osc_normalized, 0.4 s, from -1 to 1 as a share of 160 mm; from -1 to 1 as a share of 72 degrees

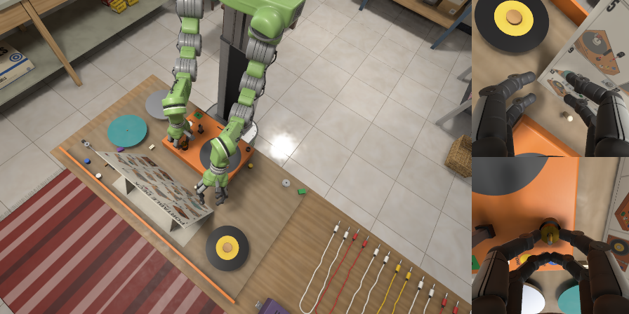R 536 134 104, 0 0 -100, 100 -3 1, 20, tips 19 -18 146, 18 18 147, -18 6 142, -18 -6 142. L 661 411 133, 47 17 -87, 60 -78 17, 42, tips 18 29 146, 18 -29 146, -18 -30 147, -18 30 147. Base. Camera 876 588 1114, -39 -20 -90, -61 78 10

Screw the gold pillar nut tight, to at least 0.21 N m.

[-0.024, 0.005, -0.001, -0.002, 0.003, -0.186, 0.91, 0.000, 0.000, 0.000, 0.000, 0.000, 0.000, 0.000, 0.000, 0.000, 0.000, 0.000, 0.000, 0.000, 0.000, 0.000, 0.000, 0.000, 0.000, 0.33, 0.000, 0.000, 0.000, 0.000, 0.000, 0.000, 0.000, 0.000, 0.000, 0.000, 0.000, 0.000, 0.000, 0.000, 0.000]
